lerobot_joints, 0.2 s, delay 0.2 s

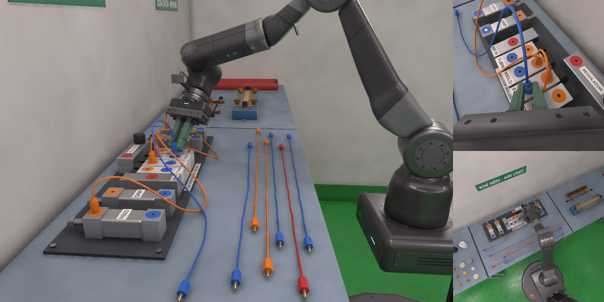R joints 12 43 65 43 68 -92, 671 -30 884, 27 59 -76, 91 -42 0, 14. Torso joints 321. Base. Camera 457 857 1194, 9 -93 -34, -100 -9 -1
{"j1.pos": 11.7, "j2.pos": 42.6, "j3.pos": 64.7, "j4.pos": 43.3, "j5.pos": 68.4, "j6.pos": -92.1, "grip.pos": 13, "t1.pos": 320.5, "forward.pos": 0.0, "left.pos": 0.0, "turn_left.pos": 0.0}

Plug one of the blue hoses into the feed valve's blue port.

{"j1.pos": 11.3, "j2.pos": 43.3, "j3.pos": 64.9, "j4.pos": 42.8, "j5.pos": 67.5, "j6.pos": -92.1, "grip.pos": 0, "t1.pos": 320.2, "forward.pos": 0.0, "left.pos": -0.2, "turn_left.pos": 0.0}
